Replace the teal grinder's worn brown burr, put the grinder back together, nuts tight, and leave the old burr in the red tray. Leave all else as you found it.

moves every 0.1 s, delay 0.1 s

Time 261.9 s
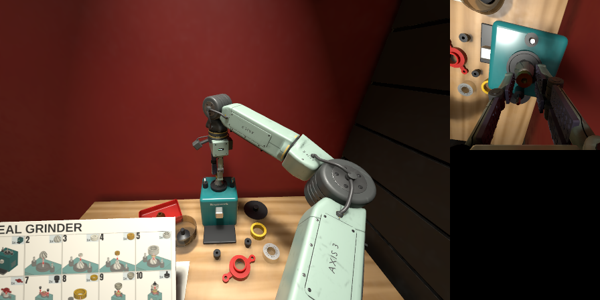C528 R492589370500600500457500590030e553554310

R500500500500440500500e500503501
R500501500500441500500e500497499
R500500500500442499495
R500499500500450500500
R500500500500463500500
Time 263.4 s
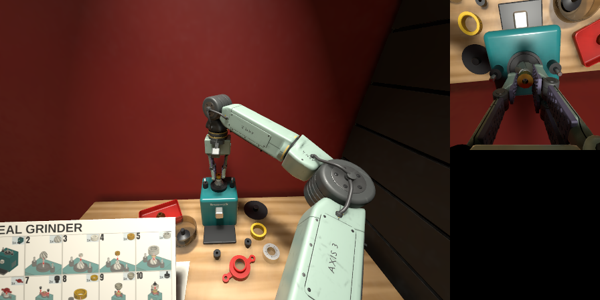C528 R492589370500600500407500537021e553552309

R501500501500560499500
R501500501501560500500
R501500501501559500500
R501500501500559499500e498490496
R500500501500560500500e499496499
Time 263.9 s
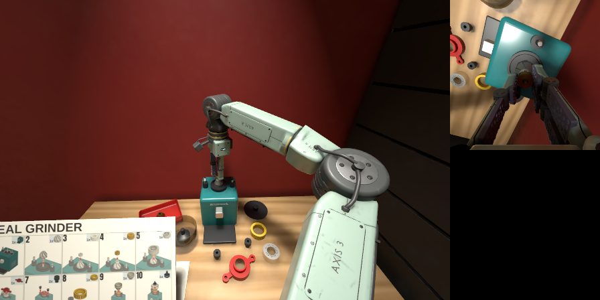C528 R492589370500600500480500598021e553545306

R501500501500560500500e499496499
R501500502500559500500e500500500
R501500502500560499500
R501500502500561500500e499501501
R501500502501559500500e501502501
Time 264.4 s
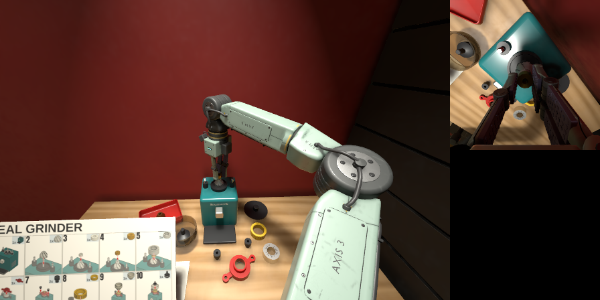C528 R492589370500600499585500552021e553544306

R501500502501560500500e501504502
R501500502500559500500e500499500
R501500502500561500500e500500500
R502500502501559499500e500500500
R502500502500560499500e500502501
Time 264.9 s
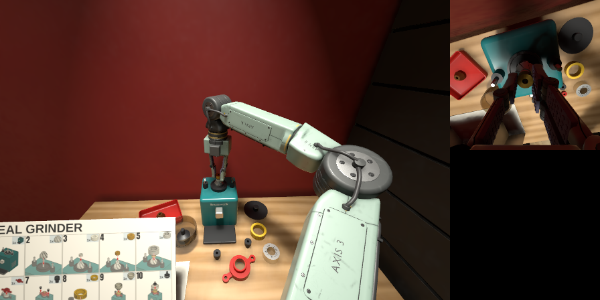C528 R492589370499600500585500447021e553545306

R502500502500559499500e500500500
R502500501500558499500e499496498
R502500501500549499500e500501500
R502500501500537499510
R502500501500508499503e501504502
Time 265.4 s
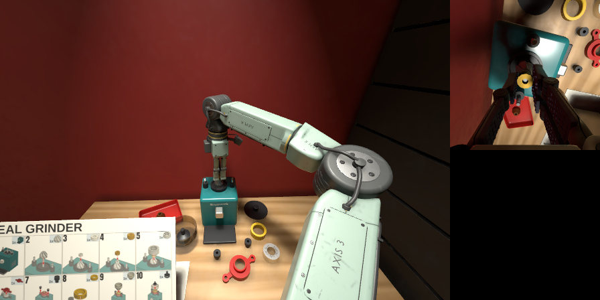C528 R492589370499600500512500401021e553545306

R501500501500479500508
R500500500500457500500
R500500500500446500500
R500500500500442500500
R499500500500442500500
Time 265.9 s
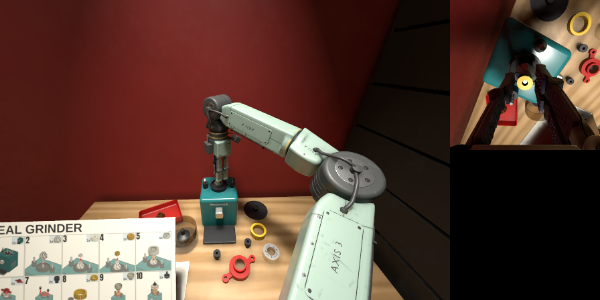C528 R492589370500600500574500433030e553551308

R500500500500441500500
R500500500501441500500e500506502
R500500500500441500500e500501500
R500500500500441500500
R500500500500440500500e500499500
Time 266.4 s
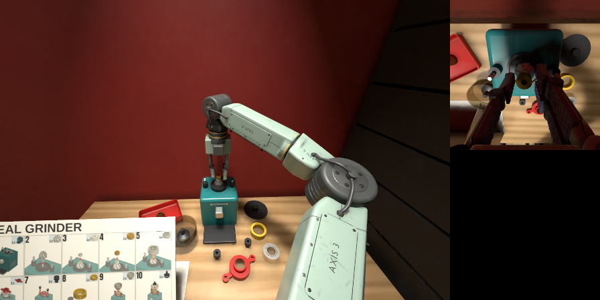C528 R492589371500600500594500535030e553554310

R500501500500441500500e500498499
R500500500500442500500
R500500500500442500500e500498499
R500500500500440500500
R500499500500440500500e500501500
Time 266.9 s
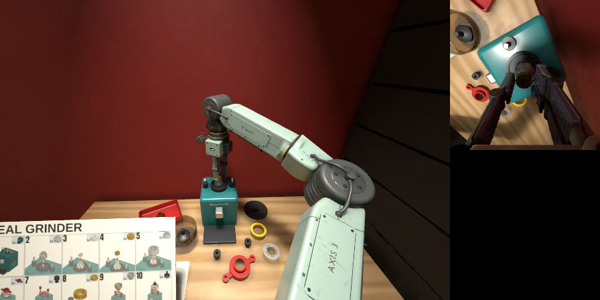C529 R492589370500600500521500598030e553554310

R500500500500442500500e501497498
R501500500500442500500
R500500500500441500500e500501500
R500501500500442500500e500498499
R500500500500441500500
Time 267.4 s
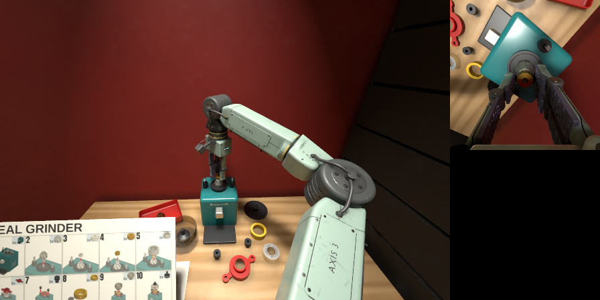C528 R492589370500600500416500554030e553554309

R500499500500442500495e500503501
R500500500500450500500
R500500500500465500486
R500500500500494500500
R501500500500522500500
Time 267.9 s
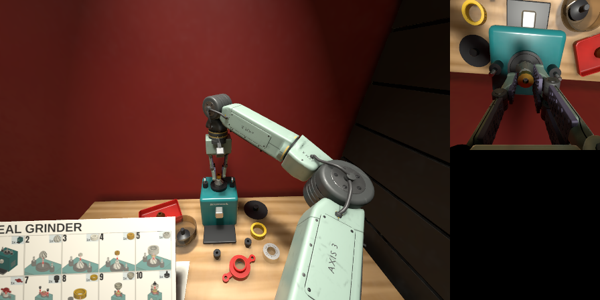C528 R492589370500600500401500486022e553556310

R501500500500543500500
R501500500500555500492e500484494
R501500500500559500500
R500500500500559500500
R500500501500561499500
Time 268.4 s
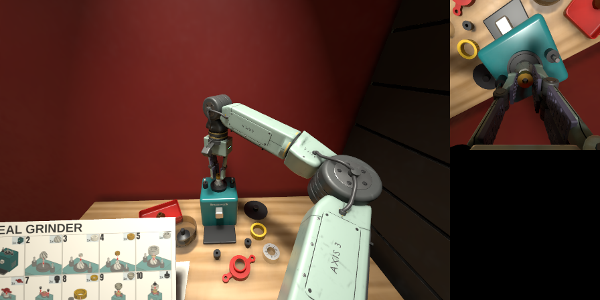C528 R492589370499600500424500565021e554549307

R500500501500560500500
R500500501500560500500e498490496
R500500501500558500500e499497499
R500500501500559500500
R500500502500560500500e499500500
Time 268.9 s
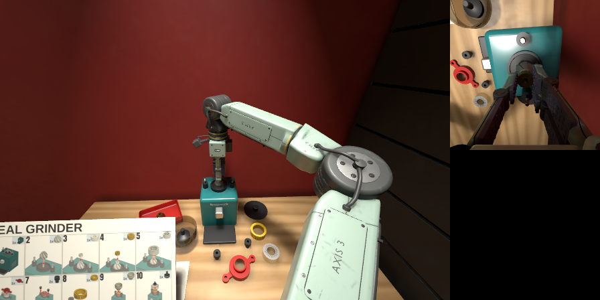C528 R492589370500600500525500597021e553544305

R501500502500560500500e499501501
R501500502500559500500e500504502
R501500502500559500500
R501500502500560500500e500501501
R501500502501559500500e500500501
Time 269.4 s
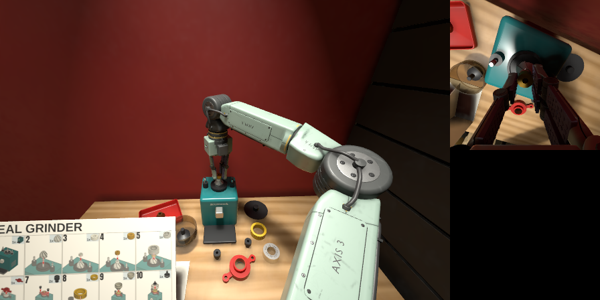C528 R492589370500600499600500509021e553545306

R501500502501558499500e501503501
R502500502500559499500
R502500502500560500500e500500500
R502500502501559499500e501501500
R502500502500557499500
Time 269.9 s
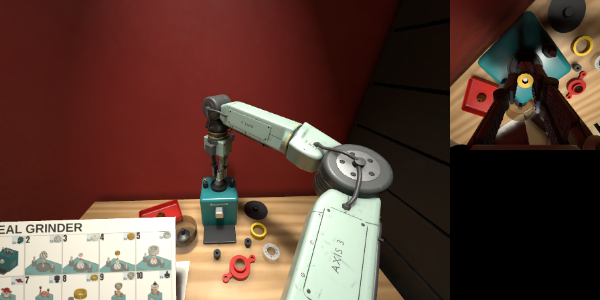C528 R491589370500600500553500415021e553545306

R502500501500549500500e500500500
R502500501500539500500e501505502
R502500501500521499500
R502500501500508499500
hold
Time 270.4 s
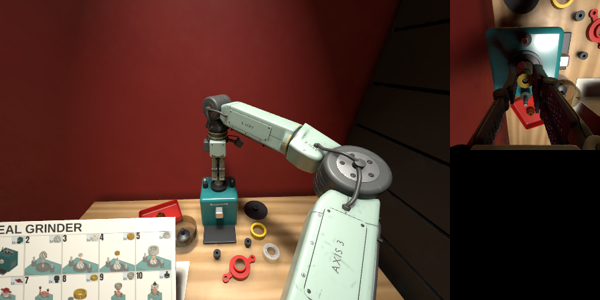C528 R492589370500600500499500400021e553545306

hold
R500500500500500500500
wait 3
R501500500500485500510
R502500500500469500509
R502500501501455500500
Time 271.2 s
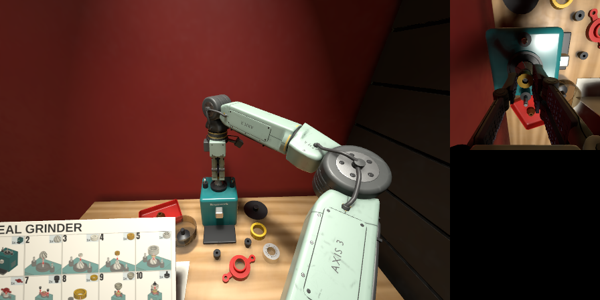C528 R492589370500600500521500402029e553546306

R500500501501446500500
R500500500500442499500
R499501499500442499500
R500501500500441500500
R500500500500440500500
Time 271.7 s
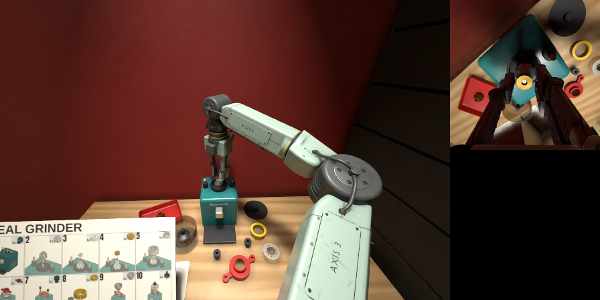C528 R492589370500600500592500461030e554553309

R500500500500442500500e500502501
R500500500500442500500
R500500500500442500500e500497499
R500500500500441500500
R500499500500442500500e500503501
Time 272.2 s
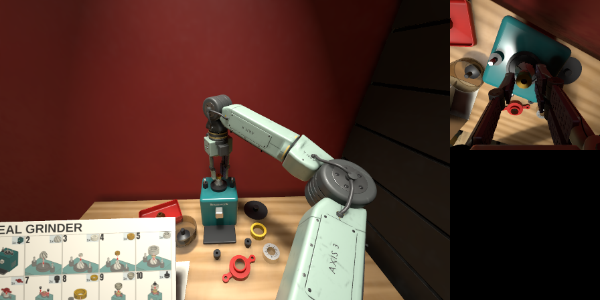C528 R492589370500600500569500573030e554554310

R500500500500442500500e499496499
R500500500500442500500
R500500500500442500500
R500501500500441500500e500498499
R500500500500441500500
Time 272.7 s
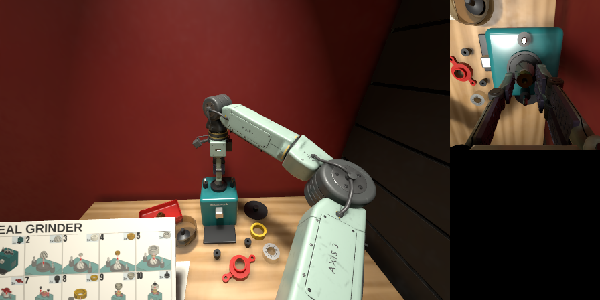C528 R492589370500600500477500597030e553554310

R500499500500441500500e500501500
R500500500500441500500e500497499
R501500500500440500500
R500500500500442500495e500503501
R500501500500452500500e500495498
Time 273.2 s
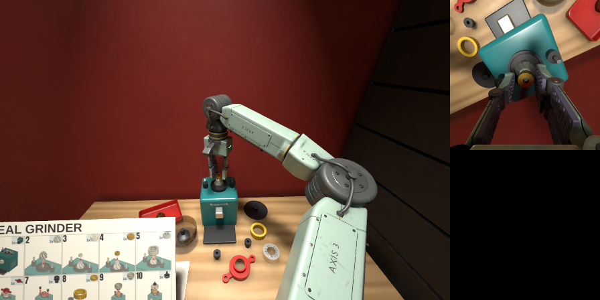C528 R492589370500600500403500523030e554555310

R500500500500464500486
R500499500501493500500
R501500500500520500500
R501500500500540500500
R501500500500550500492e499485494
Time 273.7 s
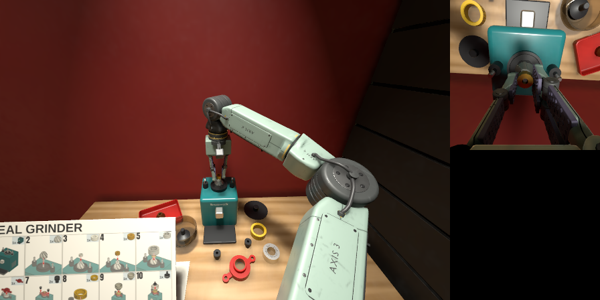C528 R492590370500600500400500505022e554552309

R501500500500554500500
R501500500500556500500
R501500501500556500500
R501500501500556500500e498492497
R501500501500556500500e499498499
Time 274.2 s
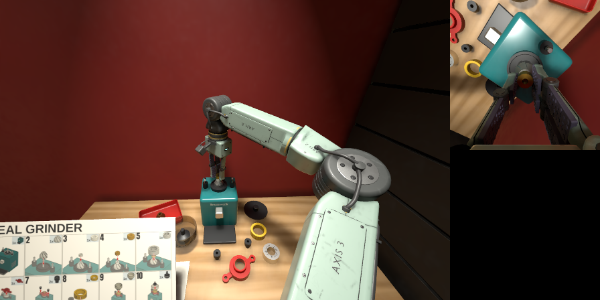C528 R492590370500600500459500591021e553545306

R501500501500557500500e498497500
R501500501500555500500e499501502
R501500501500556500500
R501500501500556500500e499502502
R501500501500557500500
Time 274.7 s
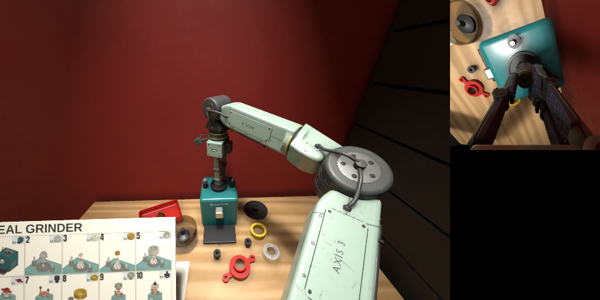C528 R492589370500600500549500587021e553545305

R501500502500555500500e499501501
R501500502500556500500e499502502
R501500502500557500500e499499501
R501500502500556500490e500501501
R501500502500555500500
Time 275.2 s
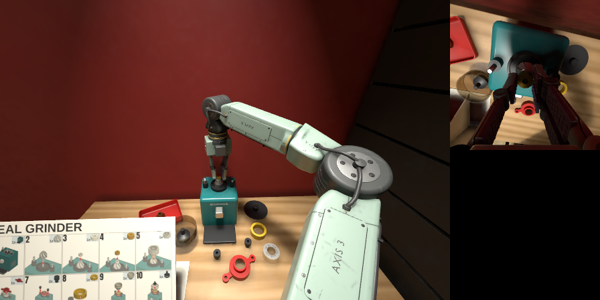C528 R492590370500600500600500494021e553545306

R502500502500556500500e500502501
R502500501500556500500e501502501
R502500501500556499500e500501501
R502500501500555499500e500501500
R502500501500554499500
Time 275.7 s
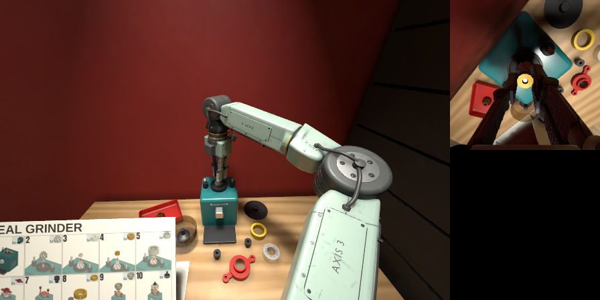C528 R492590370499600500546500411021e553545306

R502500501500549499500e500500500
R502500501500543500500e501504502
R501500500500535500500
R501500500500528500500
R501500501500517499500
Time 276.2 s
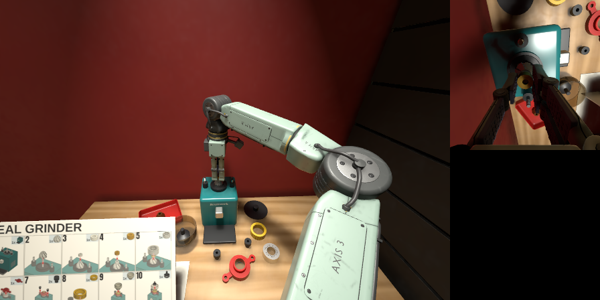C528 R492589370500600500478500402021e553544305

R501500501500507500500
hold
hold
R500500500500500500500
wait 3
R501500500500486500510
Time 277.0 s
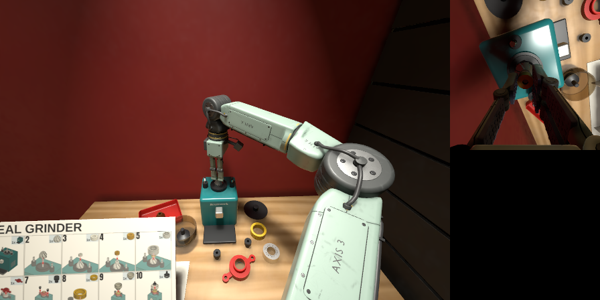C528 R492589370500600500472500404021e552544305

R501500501500470500500
R501500501500457500500
R502500500500450499500
R500500499501453500494
R499500500500465500481
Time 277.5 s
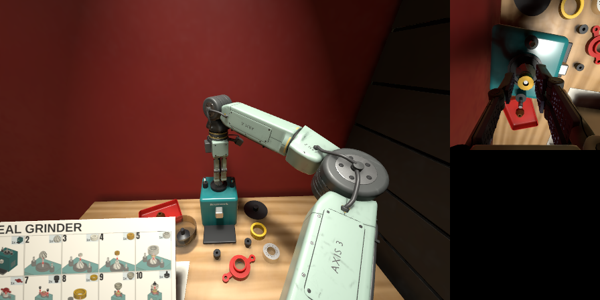C528 R492589370500600500544500410030e553549307

R500500500500491500500
R499500500500517500500
R500500500500535500500
R501500500500544500500e499492496
R501500501500543500500
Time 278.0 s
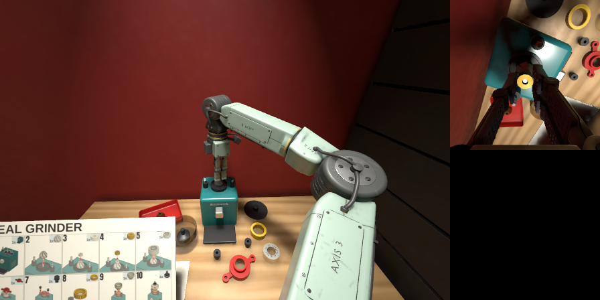C528 R492589370500600500524500403022e553547306

R501500500500537500500
R501500501500531500500
R501500501500524500500
R501499501500514500500
hold
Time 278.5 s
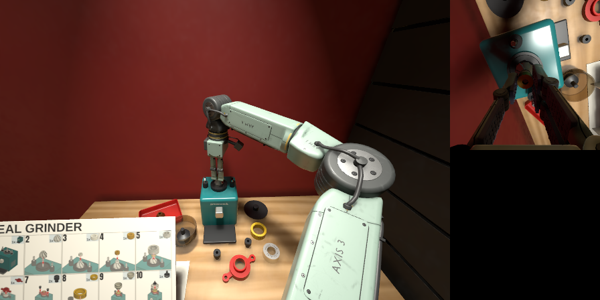C528 R492589370499600500468500405021e552543305

hold
R501499501500502499513
R501498501
R501497501
R500496500
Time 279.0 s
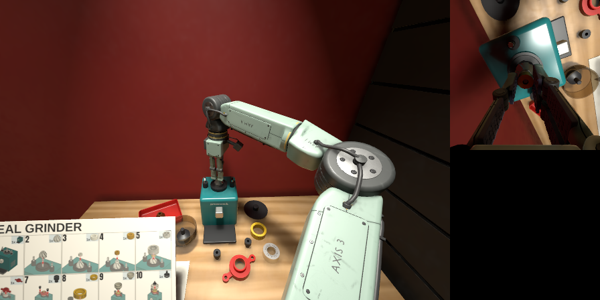C528 R492589370500600500466500406031e552542305

R500490500
R501484499500499500511
R506487493500498500500
R514495485500498500518
R525506476500498500500
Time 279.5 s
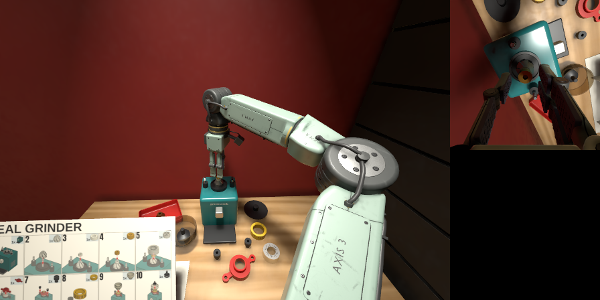C528 R495583367500600500467500405052e554540301

R533514468500498500513e537507470
R537519463500498501500e541511464
R539521460500498500500e540513459
R540521460499498500500
R539521461499498500500
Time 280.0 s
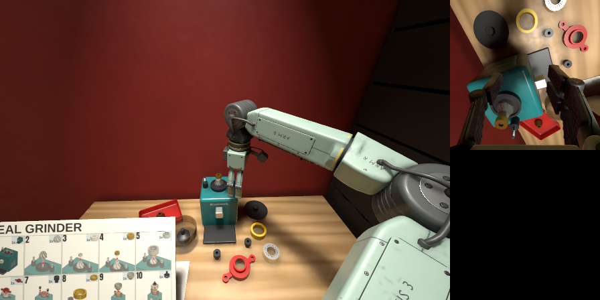C528 R515593348500600501471501404065e574545281

R539523461499498500500
R538527461499498500500
R534535466499498500500e523526459
R528543472499498500500
R519548481499498500500
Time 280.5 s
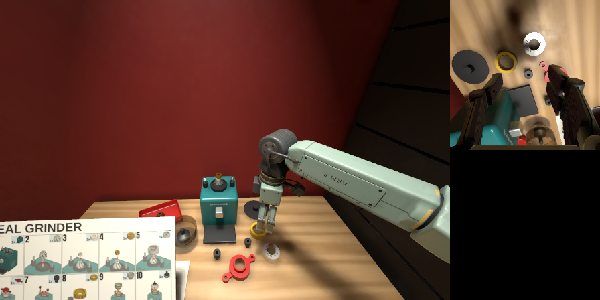C528 R533610329500600501475501403065e588557257

R511549489499498500500
R504539495499497500500
R501528498
R500513500
R500504500
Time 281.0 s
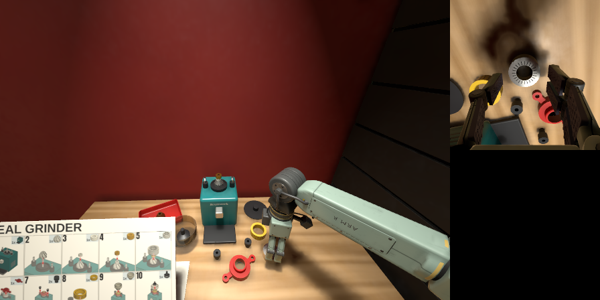C528 R536629326500600500478500402065e591566254

hold
hold
R500507500
R500515500
R500518501
R500515501500499500481
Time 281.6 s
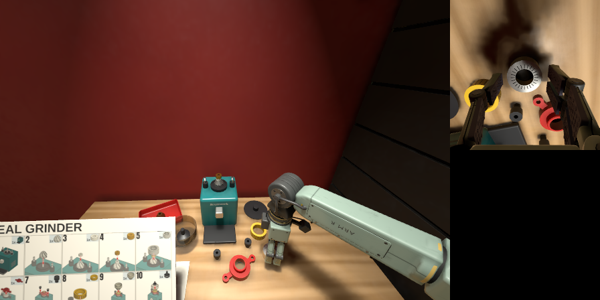C528 R536633326500600500478500403065e591568254

R500509500
Re501505500
R500501500
hold
hold
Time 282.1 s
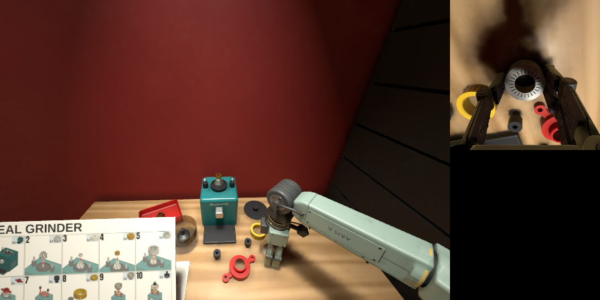C528 R536636326500600500479500402053e591570255

hold
R500501500500500500491
hold
hold
R500490500
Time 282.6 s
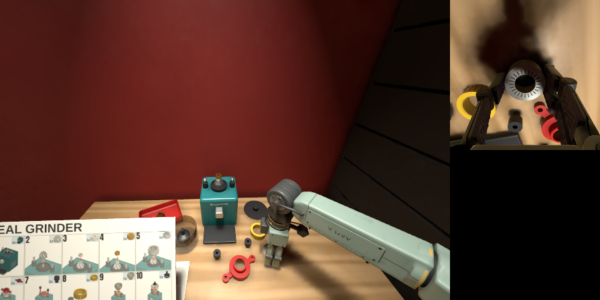C528 R536636326500600500478500402053e591570255

R500478500
R498462502
R494451506
R487446513
R480448520e487475528
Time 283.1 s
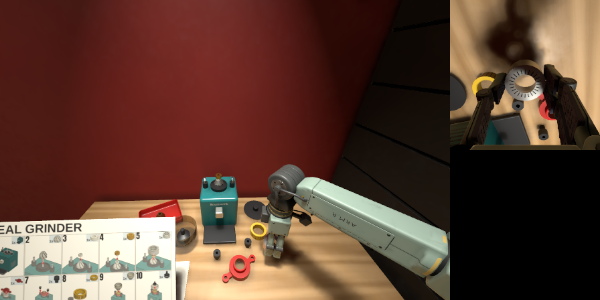C528 R533616329500600500479500402053e589559257

R473455528e482477539
R467463533e478477543
R464467536e473478545
R462469538e470481545
R462471538e467483544
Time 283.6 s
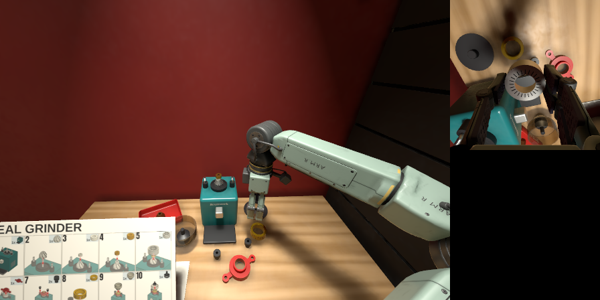C528 R516595346500600499479499402053e576547280

R462472538e464484541
R462471538e461486539
R464473536e460488535
R470478530e465491528
R476483525
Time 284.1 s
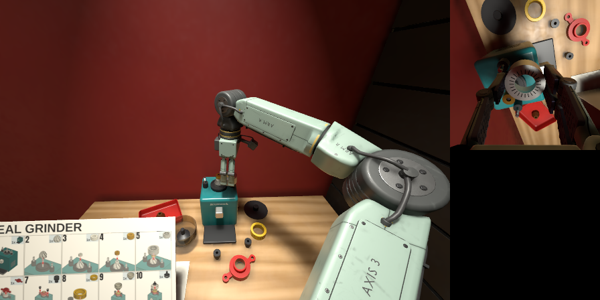C528 R496581366500600499479499402053e555540301

R486496516
R493507508
R498508503
hold
hold
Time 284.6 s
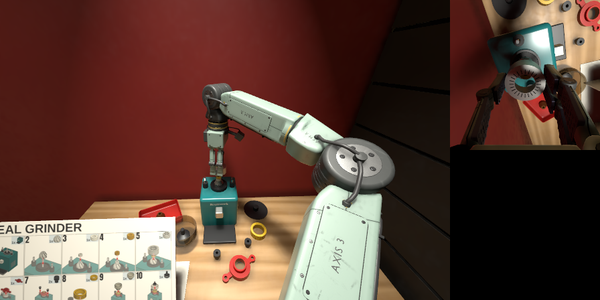C528 R492581370500600500479500402053e551541305

hold
hold
R500502500
R500504499
R500505499
R500505500
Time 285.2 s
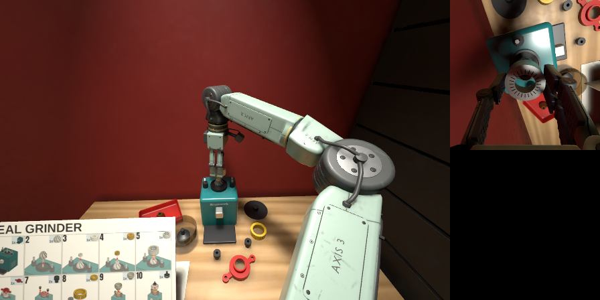C528 R492583370500600500479500402053e551541305

R500505500
R500505500
R500504500
R500504500
R500505500
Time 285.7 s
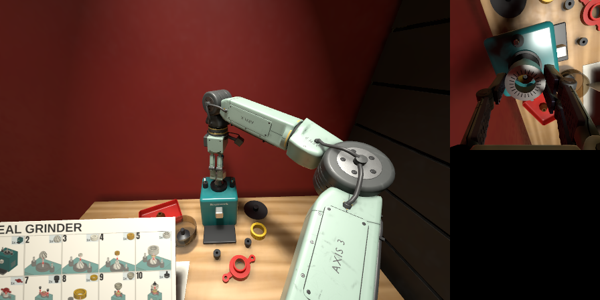C528 R492586370500600500479500402053e552543305

R500505500
R500505500
R500505499
R500505499
R500504500
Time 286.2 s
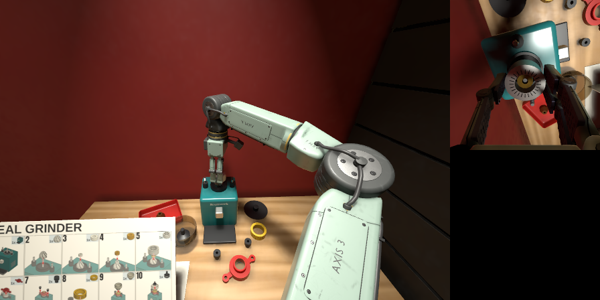C528 R492590370500600500479500402053e553544305

R500504500
R500505500
R500505500
R500505500
R500505500
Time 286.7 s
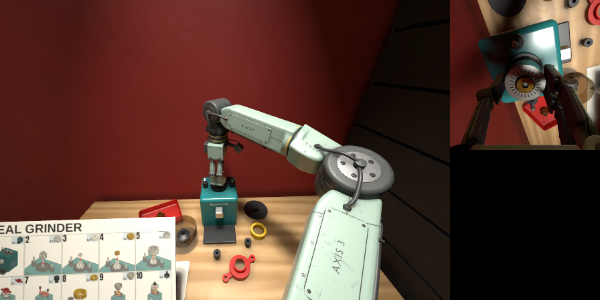C528 R492593370500600500479500402053e553545305

R500505500
R500505500
R500504500
R500504500
R500505500
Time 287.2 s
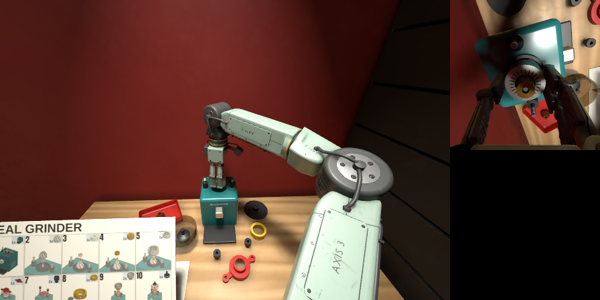C528 R492596370500600500479500402053e554546305

R500505500
hold
hold
R500501499500500500512
R500500499
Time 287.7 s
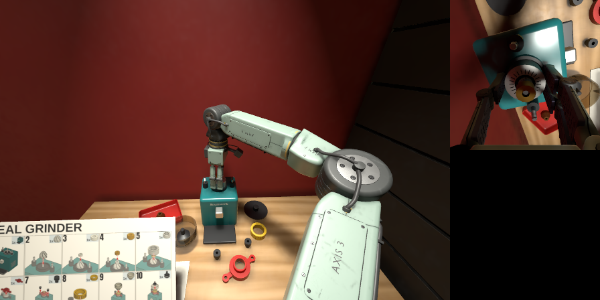C528 R492597370500600500479500402058e554547306

R500498500
R500496500
R500488500
R500479500
R500473500
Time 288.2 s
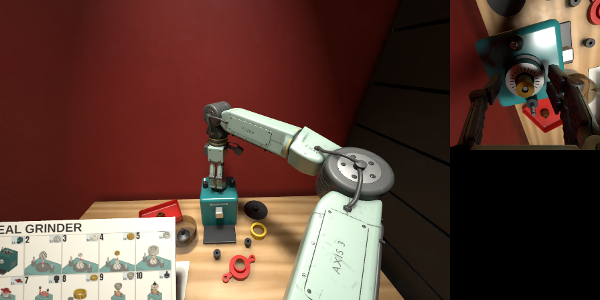C528 R492592370500600500479500402065e553545305

R501472498500498499512
R504481487500494499500e505495492
R508491474500490500500
R514500459500487500500
R517504449500487500500
